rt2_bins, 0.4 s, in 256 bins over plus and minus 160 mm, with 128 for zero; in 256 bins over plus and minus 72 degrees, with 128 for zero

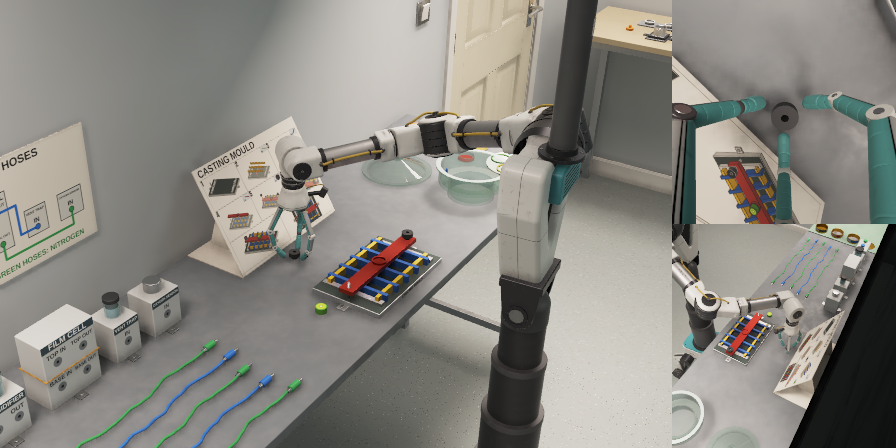R 679 -166 17, 0 0 -100, -26 96 0, 47, tips 0 -30 199, 26 15 199, -26 15 199. Base. Camera -394 1571 1298, 41 -76 -51, -88 -48 0

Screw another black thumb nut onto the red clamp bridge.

0 128 128 128 128 128 128 238 128 140 128 118 122 128 139 122 128 128 128 128
